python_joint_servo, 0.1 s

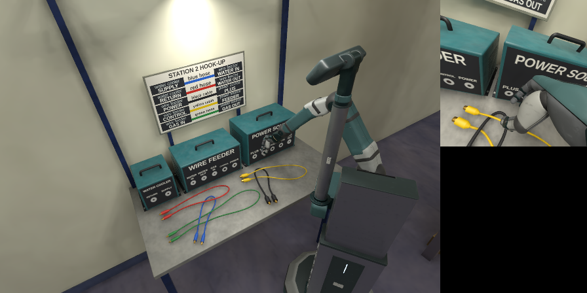R joints -67 29 111 4 40, 259 541 1033, -32 24 -92, 81 57 -14, 21, tips 15 22 124, 15 72 126, 6 44 75. Torso joints 722. Base. Camera -875 186 1977, 69 41 -59, 44 -89 -10
arm.servo_j([-1.161, 0.508, 1.942, 0.071, 0.703])
arm.gripper.move(0.021)
arm.move_thumb(0.015, 0.022, 0.124)
arm.move_index(0.015, 0.072, 0.126)
arm.move_middle(0.006, 0.044, 0.075)
torso.move(0.722)
base.move(0.000, 0.000, 0.000)

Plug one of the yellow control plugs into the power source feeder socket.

arm.servo_j([-1.219, 0.625, 1.955, -0.232, 0.764])
arm.gripper.move(0.020)
arm.move_index(0.016, 0.071, 0.125)
